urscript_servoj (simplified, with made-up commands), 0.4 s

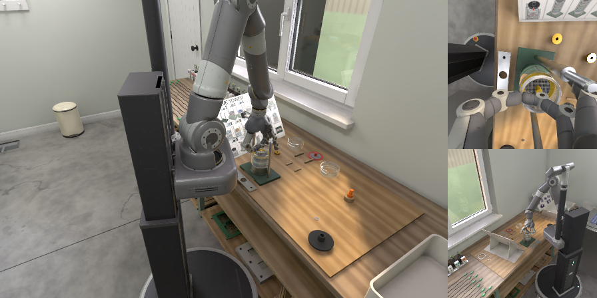R joints -23 14 21 140 -19 33 18, 305 233 150, -1 -1 -100, 89 45 -1, 0, tips 0 -13 158, 30 95 176, 0 7 160, -30 98 175. Torso joints 804. Base. Camera 26 -730 780, 12 84 -53, 99 -14 0
servoj([-0.4047, 0.2423, 0.3745, 2.4400, -0.3295, 0.5699, 0.3211])
rq_move(255)
set_thumb([0.000, -0.013, 0.158])
set_index([0.030, 0.095, 0.176])
set_middle([0.000, 0.007, 0.160])
set_ring([-0.030, 0.098, 0.175])
set_torso([0.804])
set_base([0.000, 0.000, 0.0000])

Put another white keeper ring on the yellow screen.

servoj([-0.4068, 0.2475, 0.3700, 2.4464, -0.3329, 0.5501, 0.3308])
set_thumb([0.000, -0.010, 0.156])
set_index([0.030, 0.098, 0.175])
set_middle([0.000, 0.003, 0.158])
set_ring([-0.030, 0.099, 0.174])
set_base([0.000, 0.000, 0.0001])
